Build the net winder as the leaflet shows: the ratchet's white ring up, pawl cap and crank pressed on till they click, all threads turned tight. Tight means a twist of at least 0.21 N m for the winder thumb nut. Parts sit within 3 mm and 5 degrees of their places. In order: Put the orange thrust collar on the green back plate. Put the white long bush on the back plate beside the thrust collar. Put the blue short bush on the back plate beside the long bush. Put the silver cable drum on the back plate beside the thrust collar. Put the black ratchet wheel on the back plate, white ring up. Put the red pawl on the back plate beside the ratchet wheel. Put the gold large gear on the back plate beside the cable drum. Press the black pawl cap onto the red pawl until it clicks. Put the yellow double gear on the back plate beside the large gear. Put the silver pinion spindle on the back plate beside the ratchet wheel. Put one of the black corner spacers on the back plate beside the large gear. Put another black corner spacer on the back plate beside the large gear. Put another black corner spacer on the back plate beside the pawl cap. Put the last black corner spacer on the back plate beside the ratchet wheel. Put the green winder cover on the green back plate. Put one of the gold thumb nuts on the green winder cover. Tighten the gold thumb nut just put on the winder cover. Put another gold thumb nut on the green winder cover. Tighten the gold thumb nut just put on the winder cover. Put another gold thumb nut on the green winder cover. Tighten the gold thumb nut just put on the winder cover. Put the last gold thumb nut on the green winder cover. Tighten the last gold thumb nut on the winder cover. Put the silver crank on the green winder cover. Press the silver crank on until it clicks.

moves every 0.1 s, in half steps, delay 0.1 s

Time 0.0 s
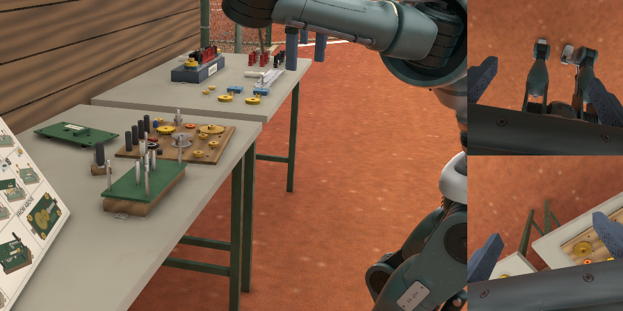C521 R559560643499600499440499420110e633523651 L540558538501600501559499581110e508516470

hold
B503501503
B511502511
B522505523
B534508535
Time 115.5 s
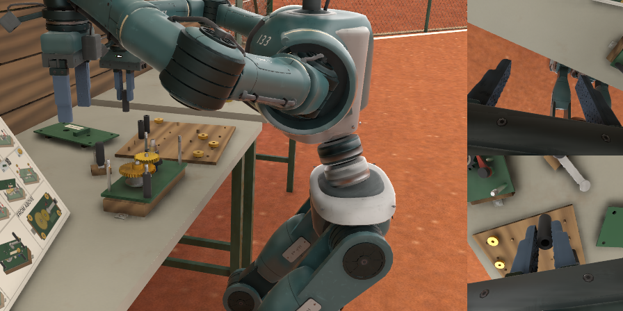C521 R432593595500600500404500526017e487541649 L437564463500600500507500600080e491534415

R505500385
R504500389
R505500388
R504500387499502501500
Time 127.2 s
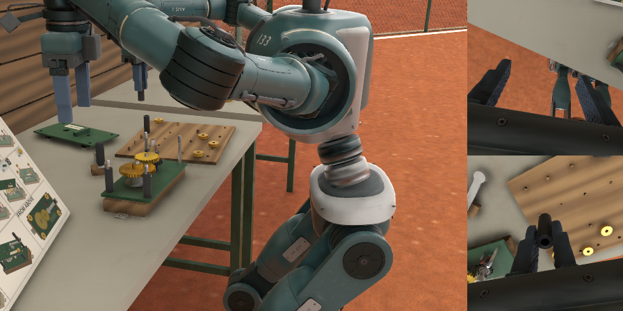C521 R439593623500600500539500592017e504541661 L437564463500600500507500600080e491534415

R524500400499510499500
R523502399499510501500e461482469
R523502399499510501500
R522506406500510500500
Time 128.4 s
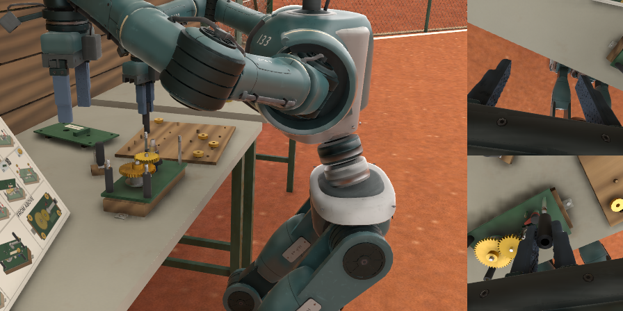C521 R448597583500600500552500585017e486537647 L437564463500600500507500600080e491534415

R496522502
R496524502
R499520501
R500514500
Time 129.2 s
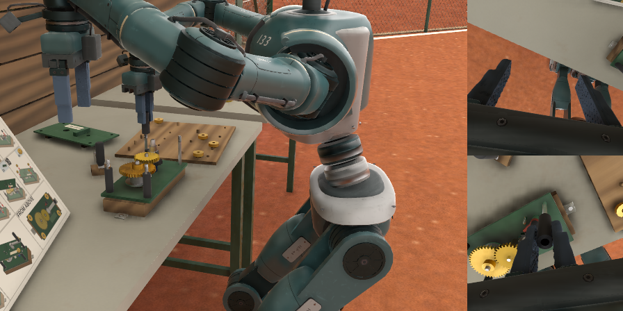C521 R447604583500600500552500585017e485540647 L437564463500600500507500600080e491534415

R500518500
R500512500
Re500496500
hold
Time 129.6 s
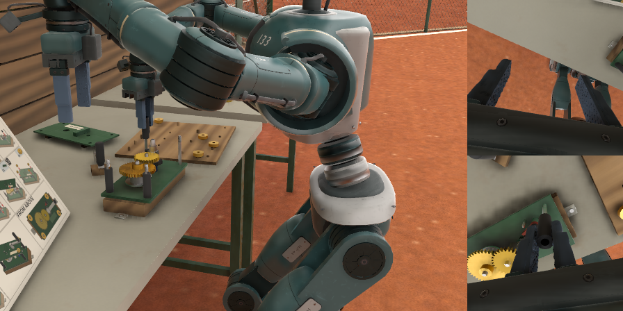C521 R447607583500600500552500585017e485542647 L437564463500600500507500600080e491534415

hold
R500508500500486500500
R500508500500472500500
R500508500500466500500
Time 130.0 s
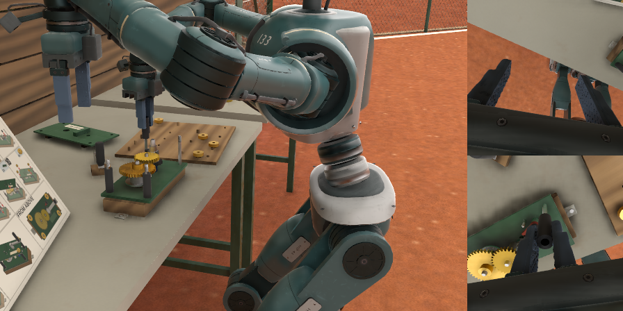C521 R447607583499600500549500587017e485541647 L437564463500600500507500600080e491534415

R500508500500472500500
R500508500500494500500
R500508500500518500500
R500508500499530499500
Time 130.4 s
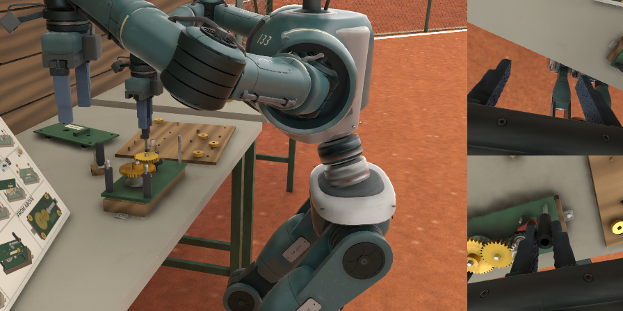C521 R447607583499600500534501594017e485541647 L437564463500600500507500600080e491534415

R500508500499530499500
R501508501500520500500
hold
hold
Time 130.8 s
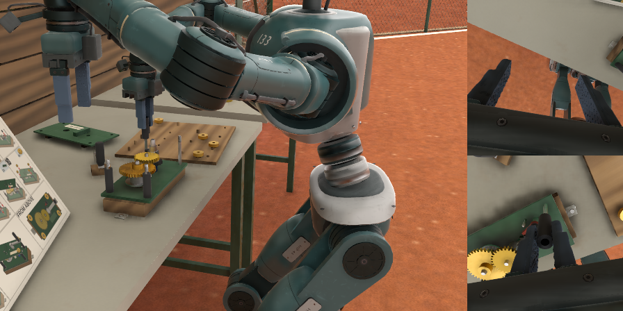C521 R447607583499600500551501586017e485541647 L437564463500600500507500600080e491534415

R500508500500514497500
R501508499500528497500
R501508499500534500500
R501506499500530500500
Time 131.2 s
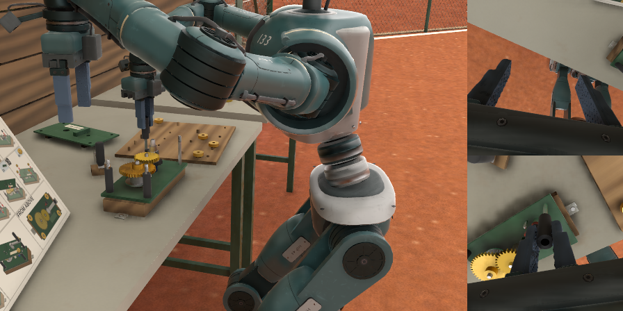C521 R447607583500600500560500580017e485541647 L437564463500600500507500600080e491534415

R501506501500506500500e501498501
R501506501499482499500e500496497
R501506501499470499500
R500506500500468500500
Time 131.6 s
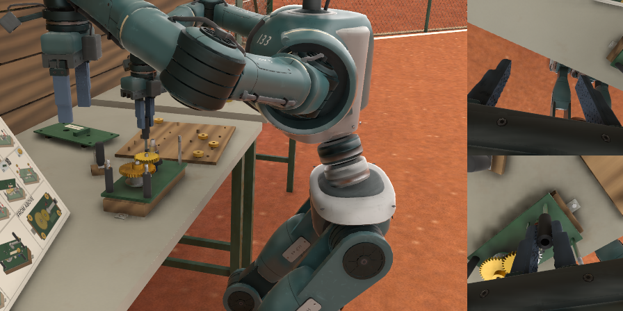C521 R447607583499600500564501577017e485541647 L437564463500600500507500600080e491534415

R500506500500480500500
R500506500500492500500
hold
hold
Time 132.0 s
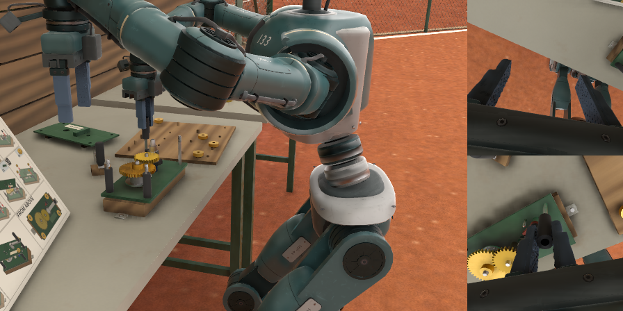C521 R447607583499600500552501585017e485541647 L437564463500600500507500600080e491534415

R501506501500486500500
R500506503500472500500
R500506503501466499500
R500506503501472499500
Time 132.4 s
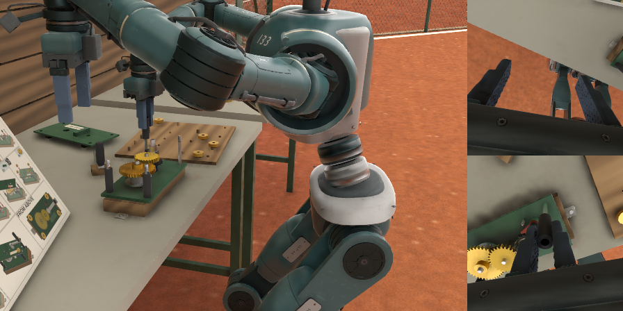C521 R447607583499600500544501590017e485541647 L437564463500600500507500600080e491534415

R500500500500494500500
R500500500500518500500
R500500500500530500500
R500500500500532500500
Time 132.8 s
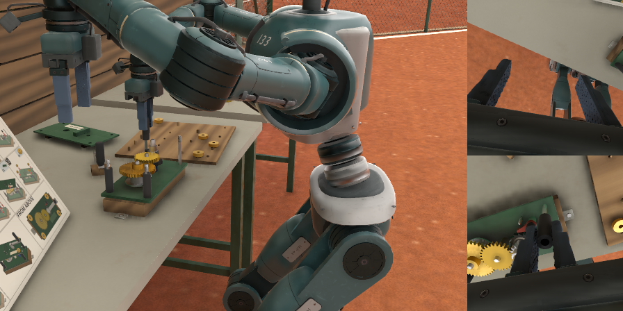C521 R447607583500600500538500592017e485542647 L437564463500600500507500600080e491534415

R500500500500520500500
hold
hold
R500512500
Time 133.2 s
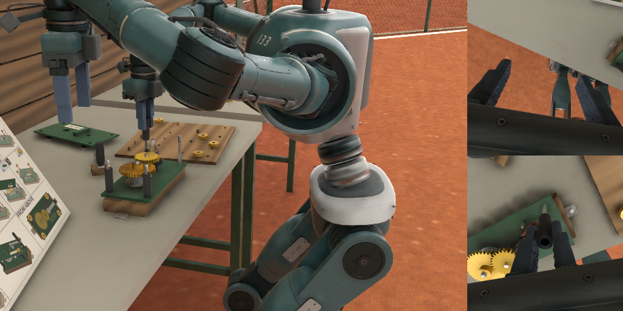C521 R447608583500600500552500585017e485542647 L437564463500600500507500600080e491534415

R500524500
R500536500
R500542500
R500544500
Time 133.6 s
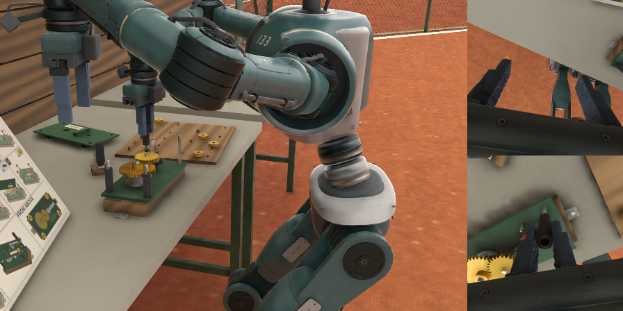C521 R447612583500600500552500586017e484544647 L437564463500600500507500600080e491534415

R500542500e496512499
R500532500
R500522500
hold
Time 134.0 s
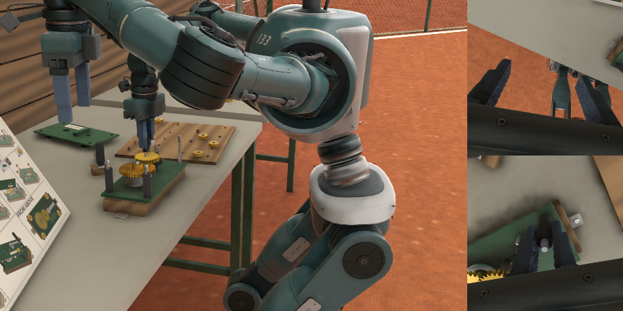C521 R447620583500600500552500586017e483547646 L437564463500600500507500600080e491534415

hold
R500500500
hold
R500500500500500500510
R500500500500500500507
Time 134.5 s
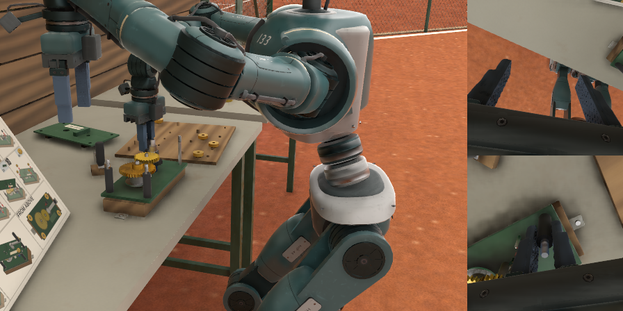C521 R447622583500600500552500586017e483548646 L437564463500600500507500600080e491534415

hold
hold
R500496500
R500482500
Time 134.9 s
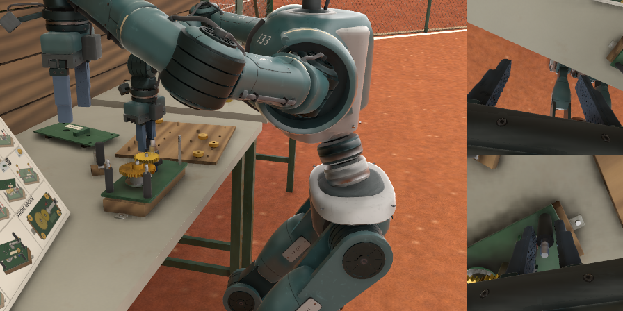C521 R447622583500600500552500586024e483548646 L437564463500600500507500600080e491534415

R500462500
R499440504500498500500
R498428511500492500507
R494444533500480500500
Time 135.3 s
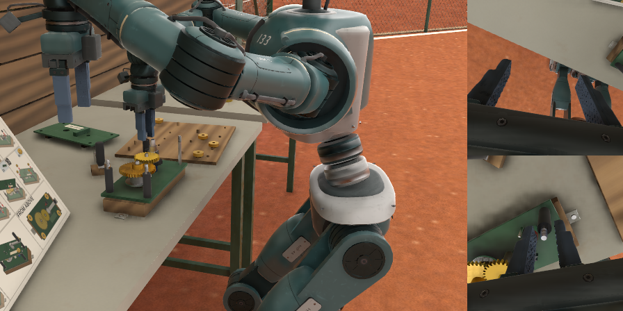C521 R447612583500600500551500586024e484545647 L437564463500600500507500600080e491534415

R492470556500468500500
R490488570499462499500
R489494571500462497500
R489498568501464499500
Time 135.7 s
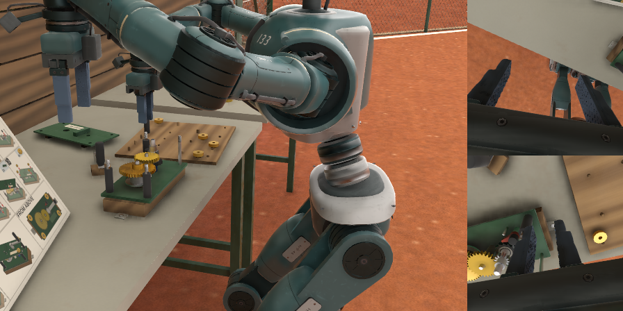C521 R446606595500600499530501595024e491543653 L437564463500600500507500600080e491534415

R489500568501462501500e536500525
R490500570500462500500
R489500571500462500500
R489500571500464500500
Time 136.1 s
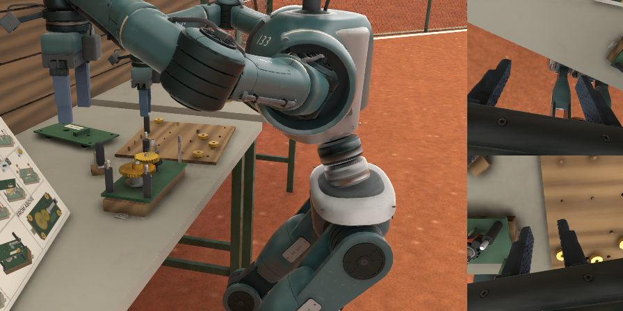C521 R443606610500600499503501600031e499544659 L437564463500600500507500600080e491534415

R490502570500462500500
R489500568500462500500
R489500568500462500500
R489500568500462500500
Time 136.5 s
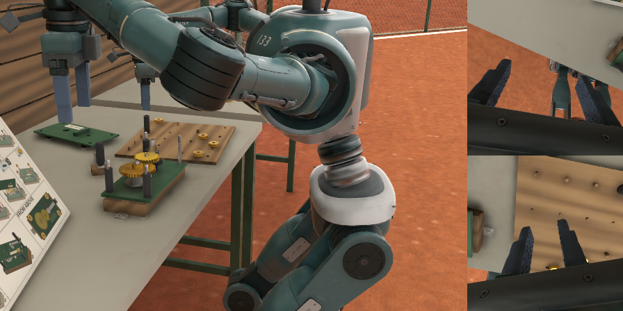C521 R441606625500600499475501597031e506546663 L437564463500600500507500600080e491534415

R490500570501464499500
R490500570501464499500
R487502570500462500500
R487506570500462500500
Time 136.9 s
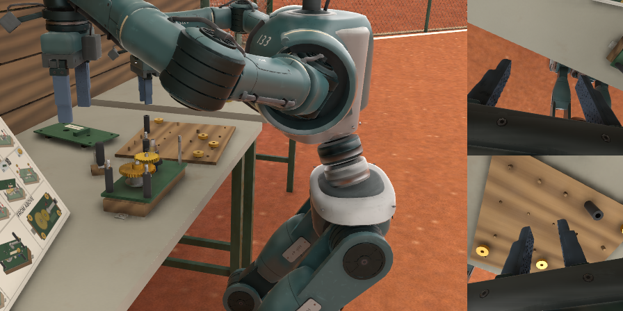C521 R439606640500600500450501587031e510547665 L437564463500600500507500600080e491534415

R489512568501462501500e510500504
R490520564501462501500
R491530560500462500500
R493542546500464500500
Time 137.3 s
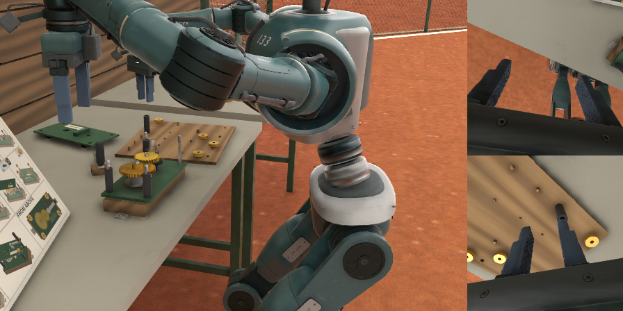C521 R437609654500600500428500570031e511548665 L437564463500600500507500600080e491534415

R494548530500468500500
R496542516500476500500
R499528507500484500500
R500514503
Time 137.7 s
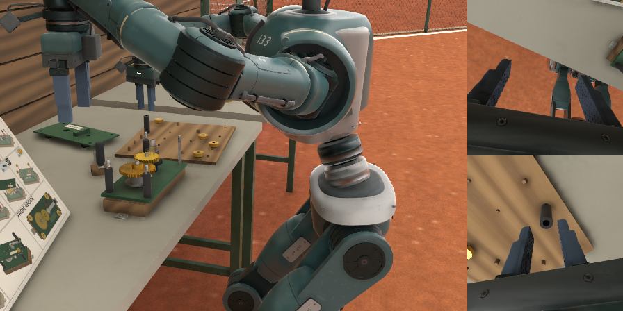C521 R436618660500600499416500554031e510551665 L437564463500600500507500600080e491534415

hold
R500500500500498500500
hold
hold
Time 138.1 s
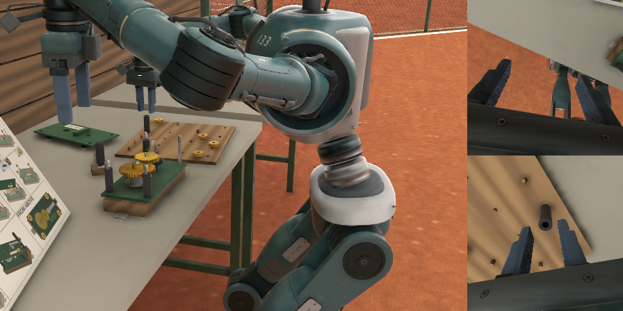C521 R436619660500600500414500551031e510551665 L437564463500600500507500600080e491534415

R499512499
R499524499501502501500
R499534499
R501538499
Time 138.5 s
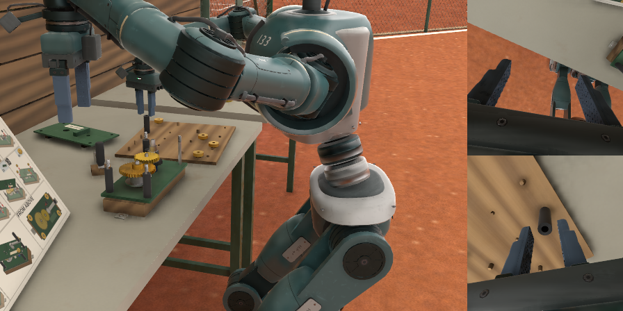C521 R436622660500600500414500552031e510552665 L437564463500600500507500600080e491534415

R500532500
R500524500
hold
R500504500
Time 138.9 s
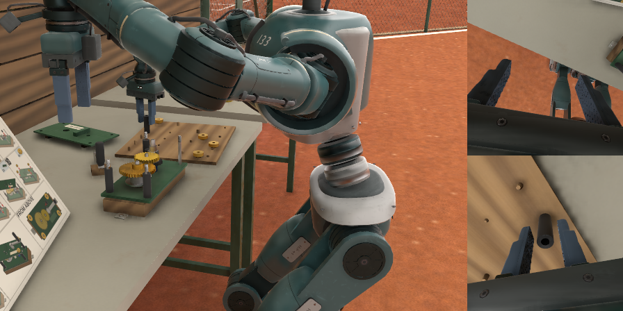C521 R436629660500600500414500552031e509554665 L437564463500600500507500600080e491534415

hold
R500500500500498500469
hold
R500500500500500500500
hold
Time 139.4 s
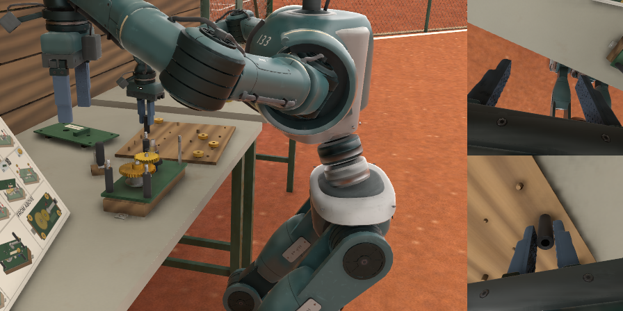C521 R436629660500600500414500551017e509554665 L437564463500600500507500600080e491534415

R500500500
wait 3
R500482500
R500462500500498500500
R501438499499486499500
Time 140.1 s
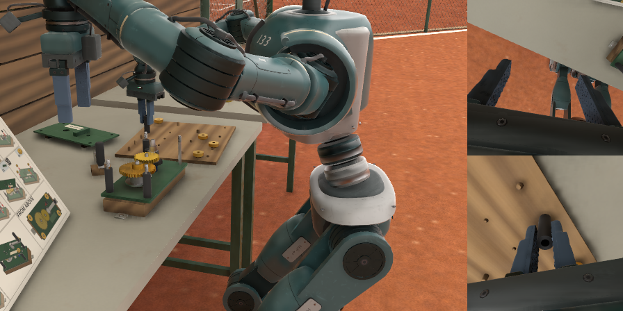C521 R436628660500600500414500551017e509554665 L437564463500600500507500600080e491534415

R501422496499474499500e509474502
R504414490500466500500e509468502
R508410483500462500500e513476504
R513414468500462497500e511482502
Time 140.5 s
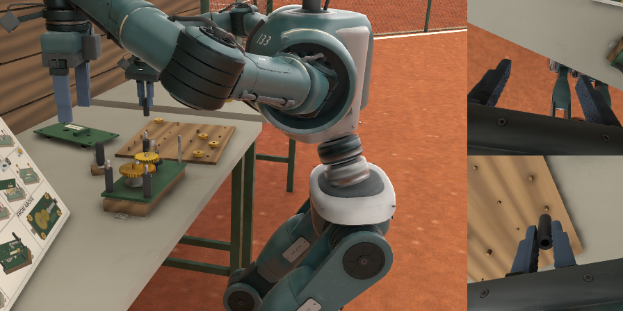C521 R436612659499600500407500537017e511549665 L437564463500600500507500600080e491534415

R518422454500464497500e507484501
R524440438500462500500e511484502
R531458425500462500500
R535478418499462499500
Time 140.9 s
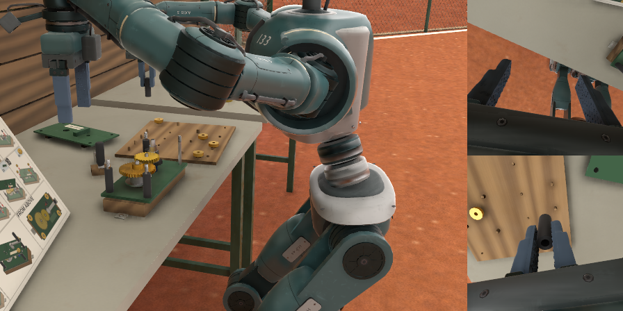C521 R440596650500600500400500509017e514545666 L437564463500600500507500600080e491534415

R536492414499462499500
R538500412499462499500
R537500409500462500500
R536500411500462500500
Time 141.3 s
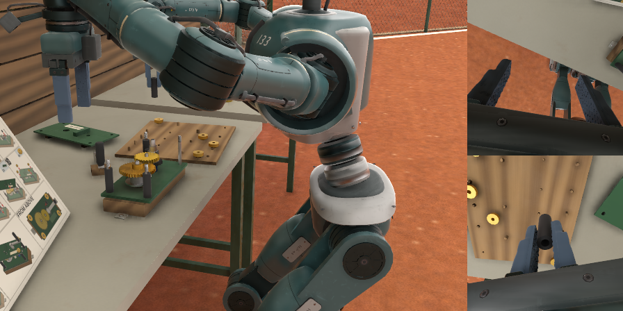C521 R448593632500600500402500481017e514545666 L437564463500600500507500600080e491534415

R535502412499464499500e478490491
R535500412499464499500e475482488
R536500414499462499500
R538500412500460500500
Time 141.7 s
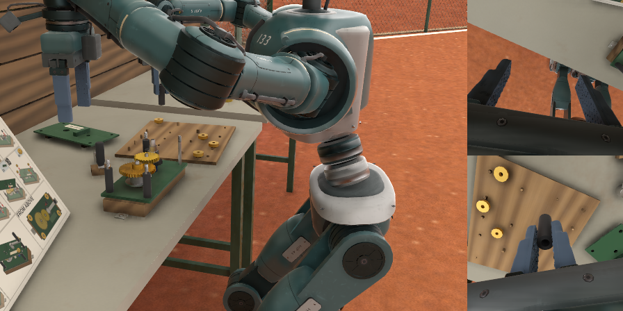C521 R455593613500600500411500455017e509542664 L437564463500600500507500600080e491534415

R536500411499462499500
R535500412499464499500
R535502412499462499500
R535506415499464501500
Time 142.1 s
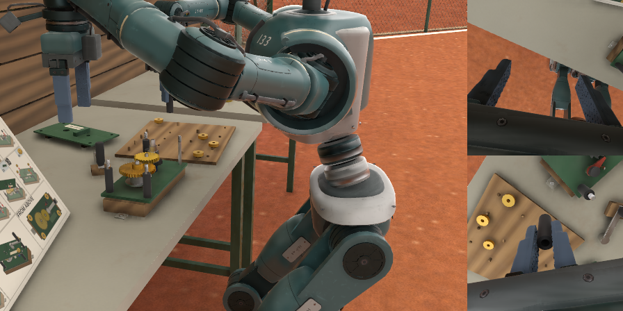C521 R462593594500600500427501432017e500540659 L437564463500600500507500600080e491534415

R531510425499468501500e452484458
R522516447499476499500
R513518468499484499500
R507512487499492499500
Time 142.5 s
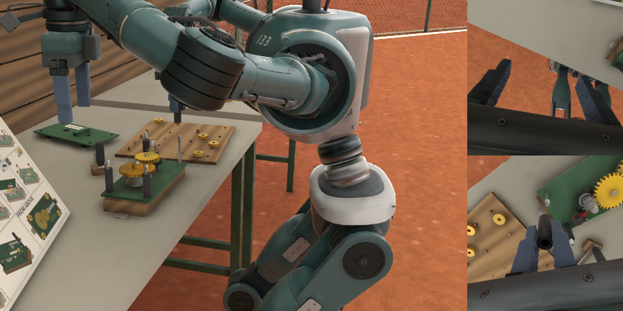C521 R468595578500600500445500417017e489537650 L437564463500600500507500600080e491534415

R503504497500496500500
hold
hold
R499512501
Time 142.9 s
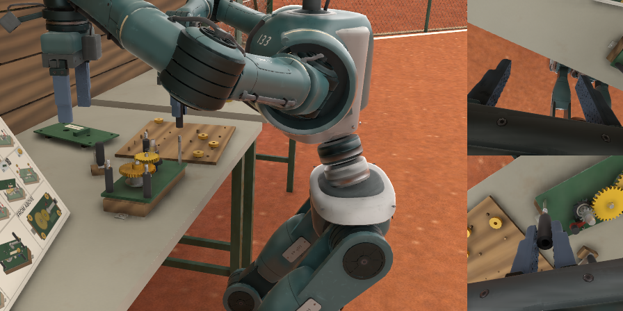C521 R469597576500600500448500414017e488537649 L437564463500600500507500600080e491534415

R500522500500502500500
R500524500
R500520500
R500516500
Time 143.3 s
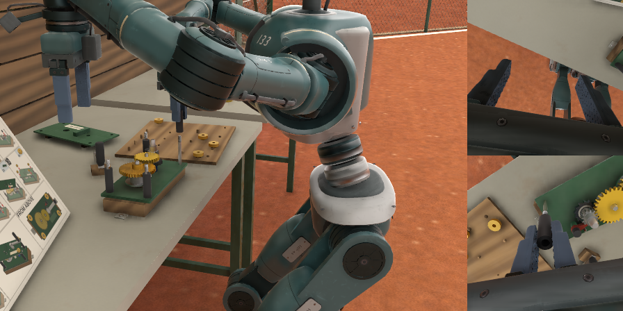C521 R469600576500600500448500415017e487539649 L437564463500600500507500600080e491534415

R500514500
R500516500
R500518500
R500520500
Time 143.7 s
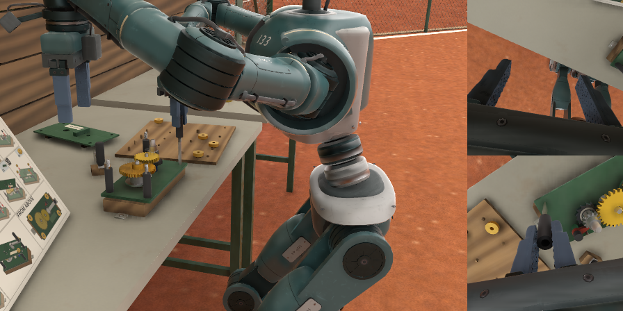C521 R469604576500600500447500415017e487541649 L437564463500600500507500600080e491534415

R500520500
hold
R500504500
hold
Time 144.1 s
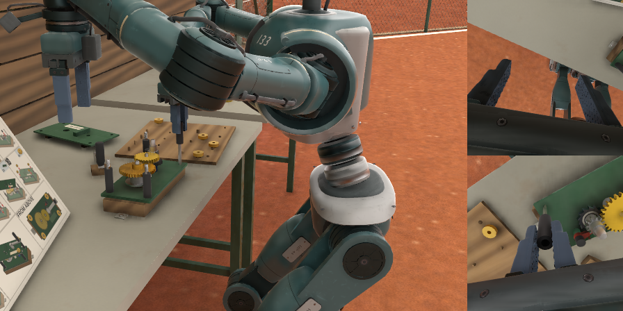C521 R469607576500600500447500415017e486543649 L437564463500600500507500600080e491534415

hold
R500510500
R500524500
R500536500
R500542500
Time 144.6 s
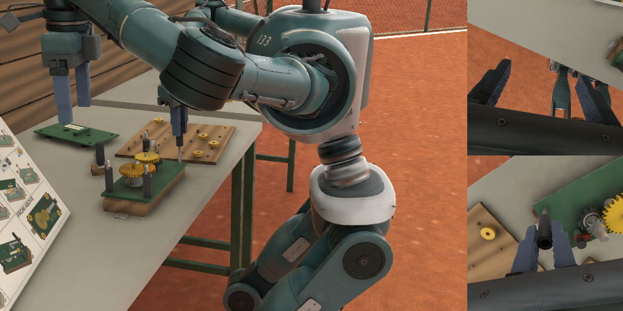C521 R469610576500600500448500415017e486544649 L437564463500600500507500600080e491534415

R501544499e494516497
R501540499
R500532500
R500522500
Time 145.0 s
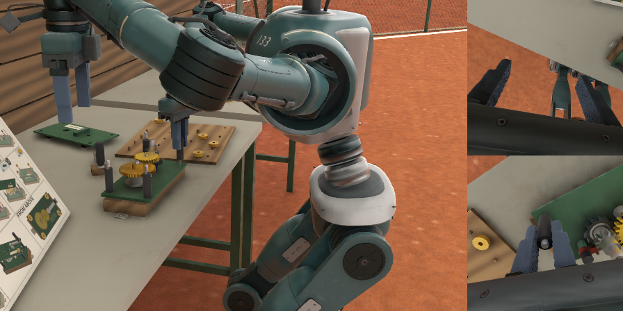C521 R469619576500600500447500415017e485548648 L437564463500600500507500600080e491535416

R500512500
hold
hold
R500500500500498500510
